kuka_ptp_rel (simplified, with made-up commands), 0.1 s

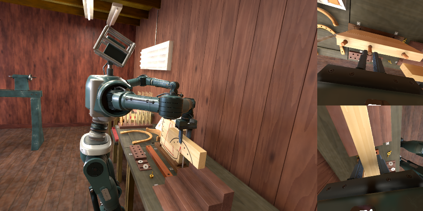R joints 100 62 -104 114 -88 84 -40, 415 -276 292, 1 0 -100, -100 -2 -1, 38. L joints 103 28 -99 86 -78 88 -123, 508 120 352, 0 0 -100, 1 -100 0, 18. Torso joints 472. Base. Camera -55 -1059 653, 35 92 -19, 94 -34 8

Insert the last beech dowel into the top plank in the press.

R: GRIP(0.2)
L: PTP_REL {A1 -0.02, A2 0.09, A3 0.01, A4 0.08, A5 0.00, A6 -0.01, A7 -0.03}
L: GRIP(0.1)
